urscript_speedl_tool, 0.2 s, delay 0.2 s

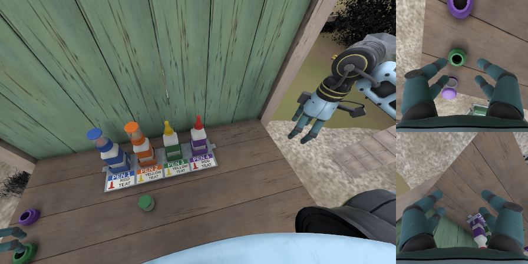R 329 374 307, -1 100 0, -49 0 -87, 67, tips 19 -42 131, 19 42 131, -19 42 131, -19 -42 131. L -530 525 -5, 1 100 0, 83 -1 55, 52, tips 18 34 131, 19 -34 131, -19 -34 131, -19 34 131. Base. Camera 615, 0 79 62, 100 0 0

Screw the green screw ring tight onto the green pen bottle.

speedl(in_tool([-0.001, -0.001, 0.001, 0.00, 0.00, 0.00]), a=5) # right
rq_move(99) # right
set_thumb([0.000, 0.000, 0.000]) # right
set_index([0.000, 0.000, 0.000]) # right
set_middle([0.000, 0.000, 0.000]) # right
set_ring([0.000, 0.000, 0.000]) # right
speedl(in_tool([0.002, -0.002, 0.008, 0.00, 0.00, 0.00]), a=5) # left
rq_move(135) # left
set_thumb([0.000, 0.000, 0.000]) # left
set_index([0.000, 0.000, 0.000]) # left
set_middle([0.000, 0.000, 0.000]) # left
set_ring([0.000, 0.000, 0.000]) # left
set_base([0.000, 0.000, 0.00])
